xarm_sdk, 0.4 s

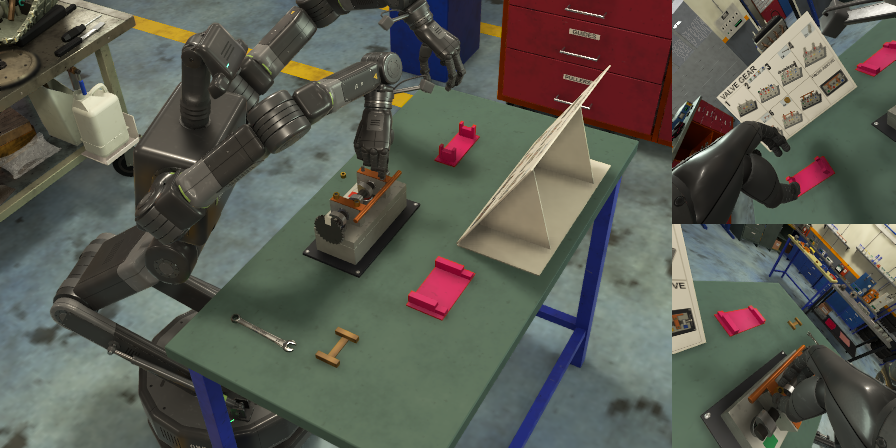R 483 19 992, 1 -1 -100, 2 -100 1, 3, tips 16 34 124, 16 59 125, 7 45 63, -10 43 56, -22 42 51. L 568 284 1063, 0 0 -100, -93 37 0, 46, tips 14 -16 125, 24 -76 125, 6 -77 125, -10 -40 66, -21 -39 59. Camera 797 -1372 2119, -22 71 -67, 97 23 -7
right.set_servo_cartesian([483.4, 18.9, 991.6, 179.4, -0.3, 1.2])
right.set_gripper_position(25)
right.move_thumb(15.7, 34.2, 124.0)
right.move_index(16.3, 58.8, 124.6)
right.move_middle(6.8, 45.2, 62.8)
right.move_ring(-10.1, 43.1, 55.6)
right.move_little(-21.9, 41.6, 50.7)
left.set_servo_cartesian([567.5, 284.5, 1062.9, -179.9, 0.0, -111.8])
left.set_gripper_position(404)
left.move_thumb(14.5, -16.1, 124.8)
left.move_index(23.9, -76.4, 125.1)
left.move_middle(6.0, -77.1, 124.9)
left.move_ring(-10.1, -39.9, 66.3)
left.move_little(-21.0, -39.1, 59.3)

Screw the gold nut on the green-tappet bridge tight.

right.set_servo_cartesian([484.7, 17.9, 991.4, 180.1, 0.1, 50.1])
right.set_gripper_position(56)
right.move_thumb(15.4, 32.4, 124.2)
right.move_index(16.3, 61.6, 124.5)
right.move_middle(6.7, 45.3, 62.8)
right.move_ring(-10.2, 43.4, 55.3)
right.move_little(-21.5, 41.6, 50.7)
left.set_servo_cartesian([568.1, 283.5, 1062.1, -180.0, 0.1, -111.9])
left.set_gripper_position(409)
left.move_thumb(14.6, -15.8, 124.0)
left.move_index(24.0, -76.5, 125.1)
left.move_middle(5.9, -77.2, 124.9)
left.move_ring(-10.2, -40.1, 65.6)
left.move_little(-20.6, -39.1, 59.5)
